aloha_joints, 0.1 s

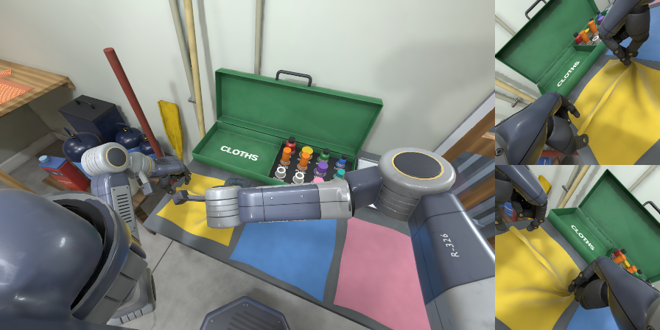R joints -18 83 -101 91 45 -84 100, 359 179 56, 0 0 -100, 97 26 0, 0, tips 15 51 119, 24 46 124, 5 36 119, -10 43 56, -22 42 51. L joints 88 18 -44 116 47 -103 -42, 358 364 52, 0 0 -100, -94 35 0, 22, tips 15 -21 125, 15 -72 126, 7 -44 75, -10 -40 66, -21 -39 60. Torso joints 611. Base. Head 22 50. Camera 104 31 588, 59 24 -77, 38 -93 0
[1.529, 0.315, -0.760, 2.018, 0.813, -1.801, -0.736, 0.23, 0.015, -0.021, 0.125, 0.015, -0.072, 0.126, 0.007, -0.044, 0.075, -0.010, -0.040, 0.066, -0.021, -0.039, 0.060, -0.313, 1.448, -1.765, 1.581, 0.794, -1.472, 1.753, 0.00, 0.015, 0.051, 0.119, 0.024, 0.046, 0.124, 0.005, 0.036, 0.119, -0.010, 0.043, 0.056, -0.022, 0.042, 0.051, 0.611, 0.000, 0.000, 0.000, 0.385, 0.872]

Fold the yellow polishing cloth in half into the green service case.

[1.533, 0.291, -0.767, 2.025, 0.795, -1.796, -0.747, 0.24, 0.015, -0.020, 0.124, 0.015, -0.073, 0.126, 0.007, -0.044, 0.075, -0.010, -0.040, 0.066, -0.021, -0.039, 0.060, -0.313, 1.448, -1.765, 1.581, 0.794, -1.472, 1.753, 0.00, 0.019, 0.069, 0.109, 0.017, 0.030, 0.116, 0.004, 0.031, 0.116, -0.010, 0.044, 0.056, -0.022, 0.042, 0.051, 0.611, 0.000, 0.000, 0.000, 0.385, 0.872]
